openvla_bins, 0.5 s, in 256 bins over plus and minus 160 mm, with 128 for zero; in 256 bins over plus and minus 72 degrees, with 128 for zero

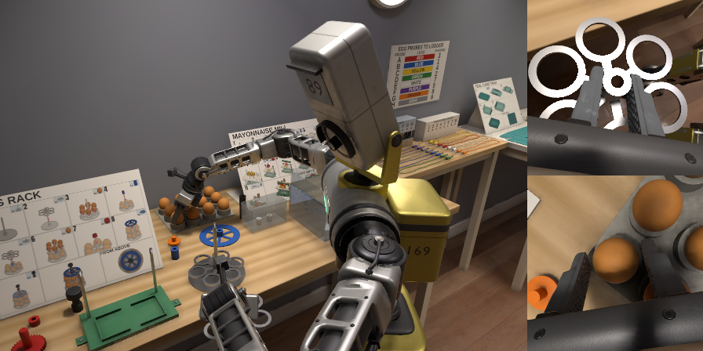R -297 139 1376, -47 77 42, 14 -40 90, 51. L -64 294 882, 2 34 94, 100 2 -3, 23. Base. Camera 1617, 0 -91 -41

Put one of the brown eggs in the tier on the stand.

128 129 128 128 128 128 108 128 128 128 128 128 128 0 128 128 128
